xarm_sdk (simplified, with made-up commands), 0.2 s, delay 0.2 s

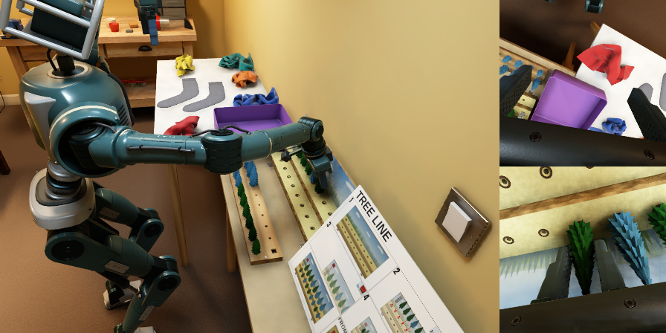R 655 -340 89, 33 -6 -94, 21 98 1, 28. L 269 104 446, 0 0 -100, 0 100 0, 110. Base. Camera 86 -974 758, 35 71 -61, 90 -42 3
right.set_servo_cartesian([655.0, -339.6, 88.8, 179.1, 19.7, 167.7])
right.set_gripper_position(215)
left.set_servo_cartesian([269.0, 103.7, 445.6, -179.8, 0.0, -179.9])
left.set_gripper_position(850)
base.move(0.0, 0.0, 0.0)

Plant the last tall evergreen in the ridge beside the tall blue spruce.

right.set_servo_cartesian([654.8, -341.0, 87.8, 179.1, 19.7, 167.7])
right.set_gripper_position(331)
left.set_servo_cartesian([269.2, 103.3, 445.5, -179.9, 0.0, -179.9])
base.move(-0.1, -0.2, 0.0)
